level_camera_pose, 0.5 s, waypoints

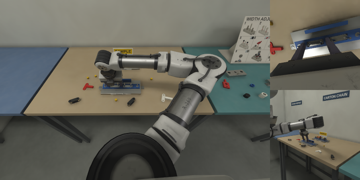R -122 474 421, 0 96 29, 100 0 1, 68. Camera 508, 0 78 62, 100 0 0
R470619355500596529600500501068

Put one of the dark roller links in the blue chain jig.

R468609355500596529600500502068
